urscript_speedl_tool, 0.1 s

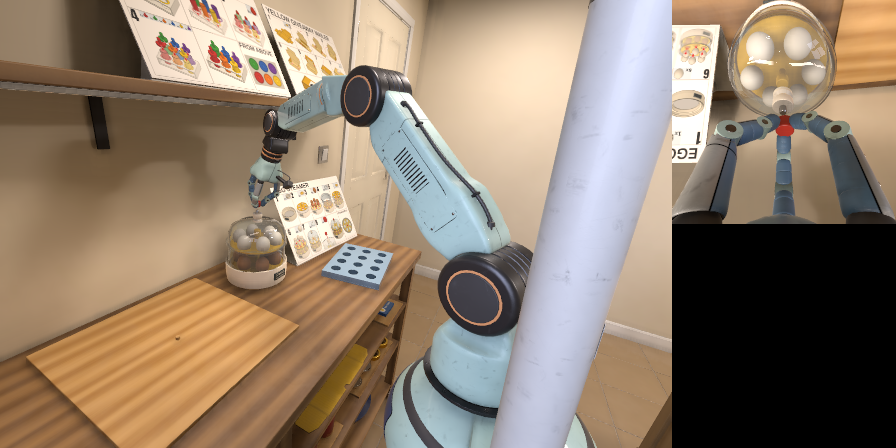R -221 276 919, -29 94 19, -88 -19 -43, 15, tips 0 -14 146, 13 8 146, -15 8 146. Base. Camera 540, 3 34 94, 100 -8 0

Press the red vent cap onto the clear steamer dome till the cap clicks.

speedl(in_tool([0.006, -0.015, 0.029, 0.15, 0.21, 0.00]), a=5)
rq_move(228)
set_thumb([0.000, 0.000, 0.000])
set_index([0.000, 0.000, 0.000])
set_middle([0.000, 0.000, 0.000])
set_base([0.000, 0.000, 0.00])
